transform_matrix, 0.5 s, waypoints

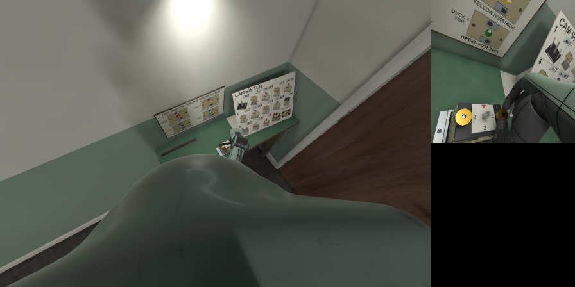R 523 -230 73, 3 -1 -100, 95 -31 3, 10, tips 22 36 128, 24 76 130, 8 54 84, -13 49 74. Camera 91 -14 965, 44 -10 -89, -22 -98 0
matrix: 0.306 0.952 0.029 0.523 0.952 -0.306 -0.010 -0.230 0.000 0.031 -1.000 0.073; gripper: 0.010; thumb: 0.022 0.036 0.128; index: 0.024 0.076 0.130; middle: 0.008 0.054 0.084; ring: -0.013 0.049 0.074

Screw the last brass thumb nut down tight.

matrix: 0.306 0.951 0.029 0.523 0.952 -0.306 -0.011 -0.229 -0.001 0.031 -1.000 0.072; gripper: 0.006; thumb: 0.007 0.039 0.128; index: 0.038 0.073 0.130; middle: 0.008 0.054 0.083; ring: -0.014 0.049 0.075
